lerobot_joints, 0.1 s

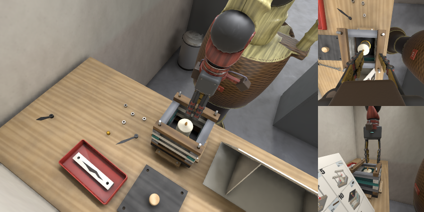R joints 0 -1 41 109 -1 31 80, 451 -2 201, 0 -1 -100, -98 -18 0, 51. Torso joints 361. Base. Camera 813 65 695, -48 -27 -83, -60 80 8
{"j1.pos": 0.1, "j2.pos": -1.1, "j3.pos": 40.6, "j4.pos": 109.3, "j5.pos": -0.7, "j6.pos": 31.3, "j7.pos": 80.1, "grip.pos": 39, "t1.pos": 361.0, "forward.pos": 0.0, "left.pos": 0.0, "turn_left.pos": 0.0}

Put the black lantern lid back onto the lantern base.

{"j1.pos": -1.1, "j2.pos": 5.9, "j3.pos": 38.2, "j4.pos": 100.7, "j5.pos": -0.3, "j6.pos": 35.4, "j7.pos": 65.2, "grip.pos": 39, "t1.pos": 361.0, "forward.pos": 0.0, "left.pos": 0.0, "turn_left.pos": 0.0}
